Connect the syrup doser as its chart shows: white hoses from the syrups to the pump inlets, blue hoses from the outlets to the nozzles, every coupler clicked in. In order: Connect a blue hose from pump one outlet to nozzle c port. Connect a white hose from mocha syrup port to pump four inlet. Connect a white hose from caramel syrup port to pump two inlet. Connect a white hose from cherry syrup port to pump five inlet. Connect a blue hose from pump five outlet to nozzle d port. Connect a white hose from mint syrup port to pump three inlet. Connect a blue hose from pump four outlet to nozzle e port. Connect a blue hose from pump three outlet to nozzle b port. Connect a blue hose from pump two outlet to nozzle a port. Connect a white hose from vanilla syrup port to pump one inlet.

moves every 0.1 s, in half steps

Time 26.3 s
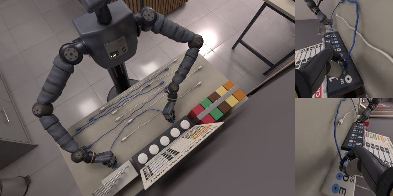C568 R447760240546564438581500559004t515534624i516561626m507545562r490543556l478542551e362696311 L541760309545562435582500557003t515465624i515438625m507455563r490457556l478458551e577694415

L507500493
L504500497
R502498498t501509497i501491497m500500501l500500501 Lt501490497i502509497
Rt501507498i501493498 Lt501489497i502511497
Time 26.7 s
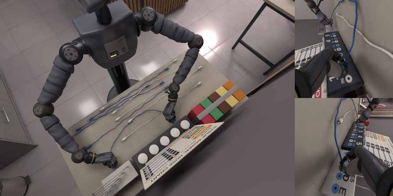C568 R448760240546564438581500559003t516535624i516561626m507545563r490543556l478542551e363696310 L542760308545562435582500557003t516465624i516439625m507455563r490457556l478458551e577694415

Ri500493498 Lt500490497i501509497m500500499r500500499
Rt500511496i501489496 L502502498t500491497
R502500491t501519493i503481493m500500501r500499501 L507502493t501485495i502515495m500500501r499500500
R507502484t502528488i505472487l501500500 L512502488t502477491i504523491m500500501
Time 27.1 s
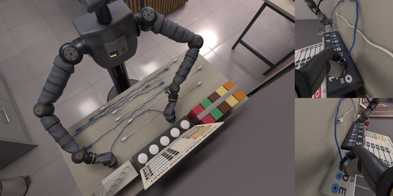C568 R448760239546564438581500559002t517536624i516560625m507545564r490543557l478542551e364696310 L542760308544562435582500557002t517464624i516439625m507455563r490457556l478458551e577694414

R508502480t502531485i506469484m499500500 L517502485t502473489i505526489
R510504478t503533483i506466481m500500499r500501499 L519504484t502471486i506529486
R510502478 L521502484t502468484i507532484m500500499
R512502475500502500500 L521504482t501467483i507533482
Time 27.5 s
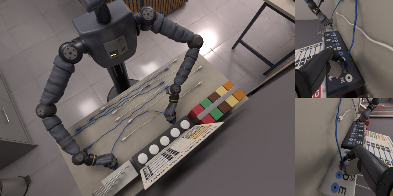C568 R449760237546564438580500560000t518537623i516560625m507545563r490543556l478542551e367697309 L543760307544562435583501556000t518462624i516439625m507455563r489457556l478458551e576693413

L521504482i507534482
R507502482
hold
hold
R502500491500502500500t501517493i503481493 L507502495t500483493i503518493
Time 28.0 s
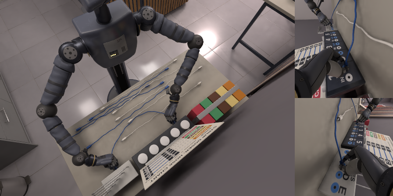C568 R449760237546564439580500560000t518537623i516560625m507545563r490543556l478542551e368697308 L544760306544562435583501556000t518463624i516440625m507455562r489457556l478458551e576693413

R500500498500500500500t499500500i500499500 L502500500498498500500t499500500i500501500
R500500500t500499500i500501500 L502500500t500501500i500499500
Rt500498500i500503500 L502500500500500500500t500502500i500497500
R498496502t500497500i500503500 L498498502t500503500i500497500
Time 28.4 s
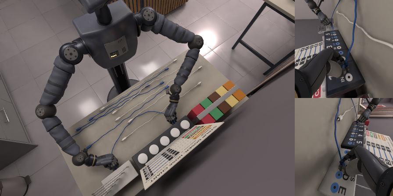C568 R449760237546564439580500560005t518534624i516563625m507545563r490543556l478542551e366697309 L544760306544562435582501557004t518465624i515437625m507455562r489457556l478458551e577694414

R495492507t499494500i499504500m500500502r500499502l500499501 L495492507t499507500i500496500m500500502r500501502l500501501e504488499
R492478514t498494500m500500506r500500504l500498504 L495476515500498500500t498506500m500501507r500500504l501503503
R491464518i499501500r500499504l500499503 L493462520498494498500i500499500m500502508r500502505l501502505
R491462518495506497500m500497505l501499506 L493466520495482495500t498502500m500502505r500501503
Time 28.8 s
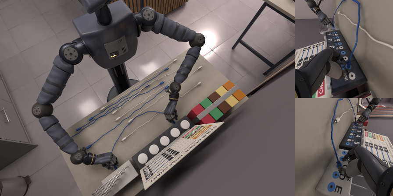C568 R448755239546564439580500560013t516528624i515566625m507544568r490542560l478540554e362693310 L543755309545561435581501558012t516471624i516433625m507457569r489458560l479461554e578690416

R495472517493510495500t499499501m499499505r500497504 L497474517492470491500m500501504r500500502l500500502
R497476519491514494500m499500505r500498504 L502476522492464489500r500500502l500500502
R500476520486518492500 L505474526492464489500
R501476526484520491500r500500502l500500501 L510474531494464489500m499499502r500500502l501500502
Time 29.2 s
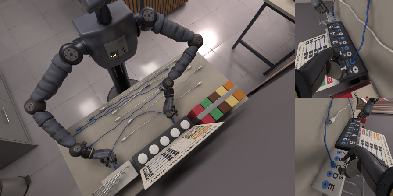C568 R447749243542557429586500551013t516527625i515566625m506543574r490540564l479539559e355690314 L544749314564554445565500576012t515472624i516433625m507458572r490459563l478461557e577695418

R502474530482522491500r500500502 L515474538494464489500r500500502l501500502e493514497
R504476532480526493500 L522476543496464489500
R509480535479528494500 L527478546498464488500
R511484537479530494500 L534482551498464490500r500501501
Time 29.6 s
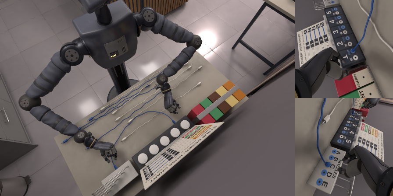C568 R448744249530544415594501534013t516527625i515566625m506543574r490540566l479539560e349688318 L549743323580547463543499590012t515472624i516433625m506457574r490459565l479461559e576698418

R513486536479532496500 L537486554499464494500
R515488536481534497500 L541490557501464496500
R515494538484534499500 L548492558503464495500e503498516
R515498538486536501500 L552496559502464498500e506494519
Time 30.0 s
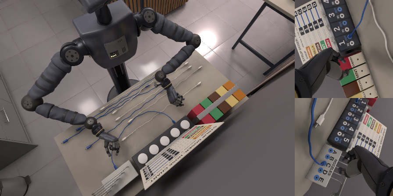C568 R450741257509531405599502510013t516527625i515566625m506543574r490540566l479539560e351692318 L558741337589544485517497598012t515472624i516433625m506457574r490460566l479461559e576699422

R517500537488536502500 L552498561502466500500
R519502537493538503500 L555502563502466502500
R521504537496538503500 L556502563501466504500
R521508537500538502500 L556506563501468504500
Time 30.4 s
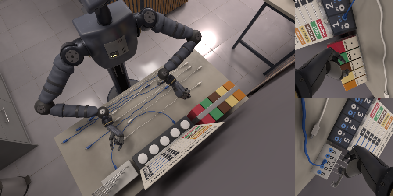C568 R453741265482526405598504482013t516527625i515566625m506543574r490540566l479539560e361704317 L570741351589545508492497600012t515472624i516433625m506457574r490460566l479461559e577698430

R521508535504538501500 L556510563501468504500
R520510531508538499500 L556512559501470506500e507480535
R518512529511536496500 L555514555499472506500e506478533
R517516525513536493500 L552514551499474506500e504480532
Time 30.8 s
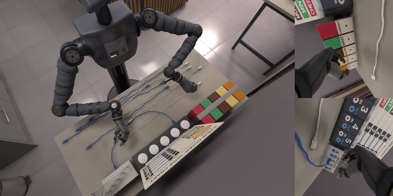C568 R456744272457532415590505457013t516527625i515566625m506543574r490540566l479539560e376717318 L582743364583549528471496595012t515472624i516433625m506457574r490460566l479461559e578694438

R517516523515534493500 L546518550500474508500
R516518521517534491500e565532508 L543520545497476507500
R516520519516532489500 L542522541497476507500
R513522516516532487500 L540524537497478507500
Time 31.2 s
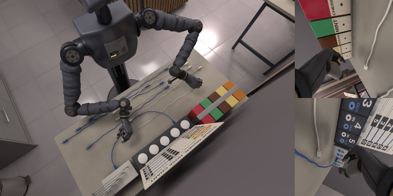C568 R459748278441544433577505436013t516527625i515566625m506543574r490540566l479539560e389725320 L592748375573554542454495588012t515472624i516433625m506457574r490460566l479461559e579691444

R511524514515530485500 L535526532497480507500
R508526511514528485500 L525526526497482505500
R505524507510524488500 L520524519497484505500
R505526505507514493500 L512526512496490503500
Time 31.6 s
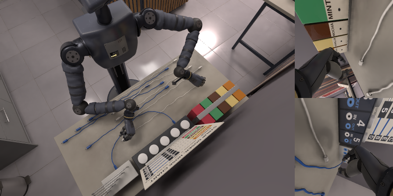C568 R460754281434557451562505422013t516527625i515566625m506543574r490540566l479539560e397729324 L598754381565558550442495581012t515472624i516433625m506457574r490460566l479461559e578691446

R503526504503506495500 L507526507498494502500
R500516502 L503518504
hold
R500500500500500500500
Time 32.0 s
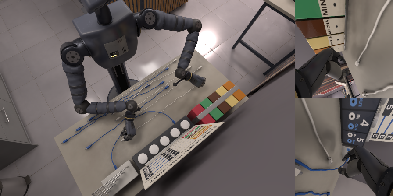C568 R461758282434559454560505420013t516527625i515566625m506543574r490540566l479539560e398731326 L599758382563559551440495580012t515472624i516433625m506457574r490460566l479461559e578692446

hold
R500502500 L500502500
R500522500 L498520500
R498542502 L496540503502502500500
R498552502 L498552502
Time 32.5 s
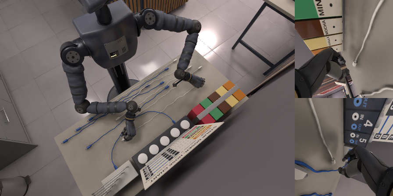C568 R461762282433559454560505420013t516527625i515566625m506543574r490540566l479539560e398732327 L599762382563558551440494580012t515472624i516433625m506457574r490460566l479461559e577694445

R500552502 L498550500
R500540502 L498538498e495514487
R500524500 L500526500
R500512500 L500512500
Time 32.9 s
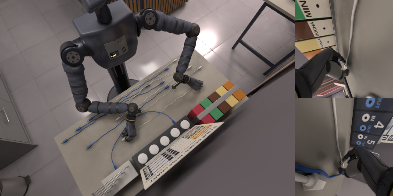C568 R461771282433559454560505420013t516527625i515566625m506543574r490540566l479539560e399733329 L599771382563558551441494580012t515472624i516433625m506457574r490460566l479461559e576698442

hold
Ri500501500 Li500501500
hold
Rt499505500i500496500 Lt500497500i500504500
Rt499506499 Lt500496500
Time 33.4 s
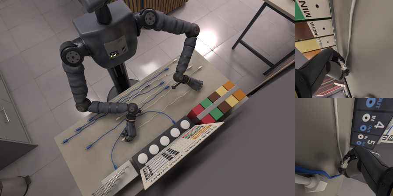C568 R461771282434558453560505420012t515528625i515566625m506543574r490540566l479539560e399733330 L598771382563558551441495580012t515472624i515433625m506457574r490460566l479461559e576698442

R500502500t500506499i501495500 Li501505500
R498502500502500502500t500505500i501494500 Lt500497500i501506500
Rt500501500i500496499 L500502502t500497501i501506500
Rt501507498i502490497m500500499r500501498l500500499 Lt500497500i501507499
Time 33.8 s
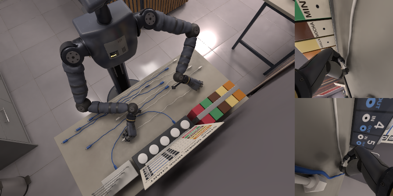C568 R461771282433558454560505420005t515534625i515563626m506544574r490540566l479539560e399733329 L598771382564558551441495580006t515468624i515436626m506457574r490460566l479461559e576698442

Rt502514495i503484494m500500497r500500497l500500497 L500502502
Rt502517494i503482494r500500497l501500497 Lt500491497i502513496m500500499r500500498l500500499
Ri503483494m500500497r500500497 L500500502t501485495i503518494m500500497r500500497l501500497
R500496502i503483494m500500497r500500497l501501498 L500494502t501482494i503520493
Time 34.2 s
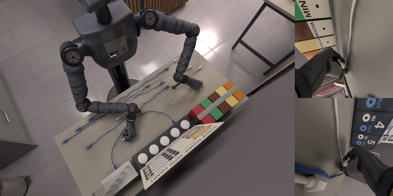C568 R461771282433558454560505420002t515535624i516561625m506544571r490540562l479539557e399733329 L599771382563558551441495580002t516466624i515439626m506457573r490460564l479461558e576698442

R500486502t502517494m500500497r500500497l500500498 L500486502m500500497r500500497l501499497
R500478500t501514495i502486495m500500497r500500497l500500498e498492488 L500476500t501488496i502512496m500500497r500500497
R498472498t500509497i501492498m500500497r500500497l500500498 L498472500t500493498i501507498m500500497l500500498
R500464498t499507498i501494498m500500497l500501498 L498466500i501506498m500500497r500499497l500500498
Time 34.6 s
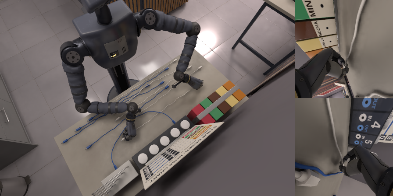C568 R461767282433558454560506420003t516535624i516560625m506544567r491540559l479540554e398732328 L598766382563558551441494580003t516466624i516440625m506457569r490460561l479460555e577696444

R500464500m500500497r499501498l500501498 L500462500m500500497l500500498
R500476500m500500497l500501498 L502474500m500500497r500499498l500499498
Rm500501498r500501499 Lm500499498r500499498
L500500500m500499498l500499499
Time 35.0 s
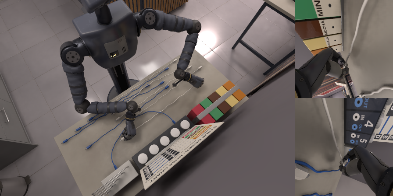C568 R461762282433559454560506420003t516535624i516561625m506544564r490541557l478541552e398731327 L599761382563558551441494580003t516466624i516440625m506456565r490458558l478460552e577694445

Rr500502499
hold
hold
hold
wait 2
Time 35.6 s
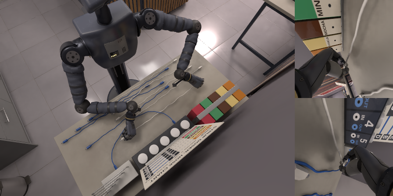C568 R461762282433558454560506420004t516535624i516561625m506545563r490543556l478541551e398731327 L599761382563558551441494580004t516466624i516440625m506455564r490458557l478459552e577694445

R500488502500496500500 L500490500
R500476502500490500500 L498482500
R498474502502482500500 L498480498
R499478504502474498500 L497482496498502500500
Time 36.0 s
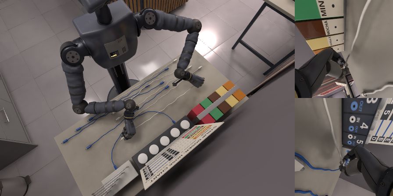C568 R461757282438559448568506427004t516535624i516561625m506545563r490543556l478541551e396730325 L598758382563559551441494580004t516466624i516440625m506455564r490458557l478459552e578693446

R501478504500468498500 L497478496498504500500
R503474504500464498500 L497476496498508502500
R507472505502464498500 L497474494499510504500
R509472506502464498500l500501500 L494474491497512505500
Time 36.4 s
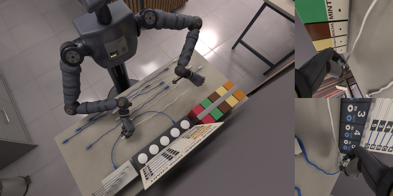C568 R463752283455560434585505447004t516535624i516561625m506545563r490543556l478541551e386726323 L598753381565561546446494584004t516466624i516440625m506455564r490458557l478459552e578689448

R514472508500462498500e459468479 L494476489495516505500
R516472507500462498500t500508497 L493478487495520507500
R518474507502464498500 L493476485496522509500
R520478508502464498500t499510497i501491498 L491478483494526511500
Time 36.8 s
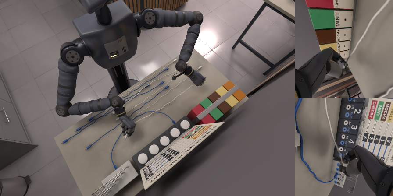C568 R468746284476561424596504472003t516535624i516561625m506545563r490543556l478542551e377719319 L596748377568566534460495591004t516466624i516440625m506455564r490458557l478459552e579684453

R524480508500464498500t499507498i501493498 L491482483494530511500
R526482507500464498500i501492498 L492484481494532511500t500491497i501508498r500499499l500499500
R526486507502466498500t500509497i502490497 L492486481496534511500m500500499
R525490505502468500500t500511496i502488496 L490488481496536511500
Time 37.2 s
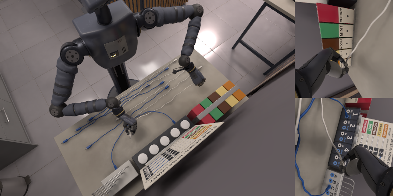C568 R474743285497561421600503498003t516535624i516561625m506545563r490543556l478542551e373713316 L594745372568572515484495599003t516466624i515439626m506455564r490457557l478458552e578677460

R525492503502470500500t500513496i502486496 L492492481498536509500t500490497i502510497l500500499
R523494504502472498500t500515495i502485495 L494494481497536507500t500489496i502512496
R523498504502474498500t500513496i502487496m500500499 L495496483497536505500t500487496i502513496
R525500503500476498500t500507498i501492498 L493498483499536504500t500486495i502514495
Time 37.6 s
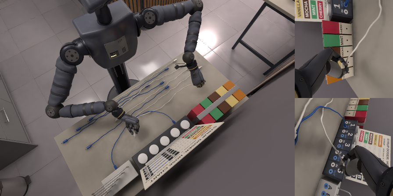C568 R480742286513561422598502518003t516535624i516561625m506545563r490543556l478542551e371708313 L593744367566575495511497599003t516465624i516440626m506455563r490457556l478458551e577672465

R525502503500476498500t500506498i501493498 L495500483498536502500t501484494i503517494
R525504501502478500500 L497502482498538498500i503516494
R522504500502478500500 L497504484497538496500t500484494
R522506500500478498500 L495506485495536497500i502517494
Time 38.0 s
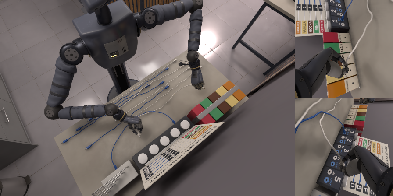C568 R486742287526561425594502535004t515535624i516561625m506545562r490543556l478542551e372705311 L592745363563574476538498592002t516465624i516440625m506455563r490457556l478458551e576670467

R520510500500480498500 L497506486495536495500
R520512500502482500500 L497508486495536493500t500486495i502515495
R520512498502482500500 L499510486492534491500t500484494i503517494
R520514496500482500500 L499514486490534492500t500490497i502511497m500499499r500499499
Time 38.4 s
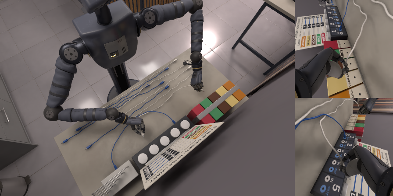C568 R491745287537561430588501547004t515535624i516561625m506545562r490543556l478542551e373702308 L591747359558569457561499580002t516465624i516440626m506455563r490457556l478458551e576671467

R520518496500484498500 L501516486490534492500t499494498i501507498
R519518494502484498500 L503516485490534492500
R515520493502486500500 L504518487490530492500m500501501r500501501l501500501
R514522489500490500500t501508498 L504522489493524495500i501507498e510508476
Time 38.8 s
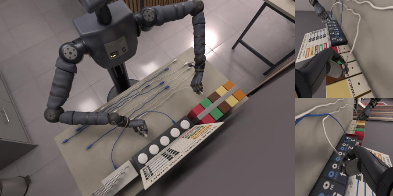C568 R495749285544561435583500556004t515535624i516561625m506545562r490543556l478542551e377699305 L591750355550561439577500563003t516466624i515440626m506455563r490457556l478458551e578672463

R513528492500494500500i501494498 L504526489496514499500
R513528492 L507520484
R507518495t500507498 L503518493
R502506498
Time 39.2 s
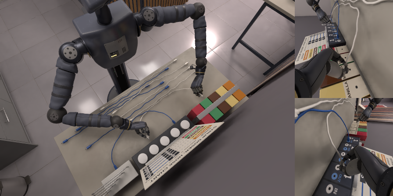C568 R497754284546561435581500558003t516535624i516561625m506545562r490543556l478542551e380700304 L592754353547561436580501560003t516466624i515440626m506456563r490457557l478458552e579674459

hold
hold
hold
hold
hold
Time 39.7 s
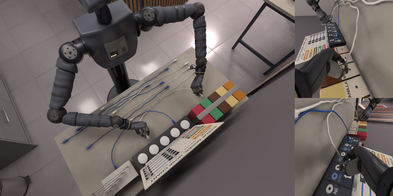C568 R497754284546561435581500558003t516535624i516561625m506545562r490543556l478542551e380700304 L592754353547560436580501560003t516466624i515440626m506456563r490457557l478458552e579674459

L500500500500500498500
hold
hold
hold
hold
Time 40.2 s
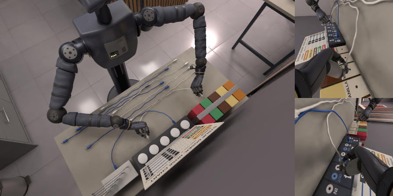C568 R497754284546561435581500558003t516535624i516561625m506545562r490543556l478542551e380700304 L592754353548560436580500560003t516466624i515440626m506456563r490457557l478458552e579674459

R503516495502498502500 L503514495505504503500
R508528488507496505500 L506526491509508504500
R513528483 L509528484507508505500
R513520481504498501500t500508497i501492498 L511522484505504503500
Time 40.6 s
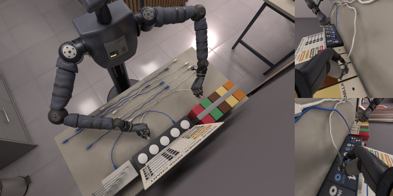C568 R499758282546564438580500559003t516535624i516561625m506545562r490543556l478542551e384698302 L593758351544564437583500557003t516466624i515440626m506456563r490457557l478458552e580675454

R510512486502498502500t500507498i501493498 L510512488
R506500489t500508498i501492498 L506500491
R506498491t500507498i501493498 L506498491
R510498488 L508498488
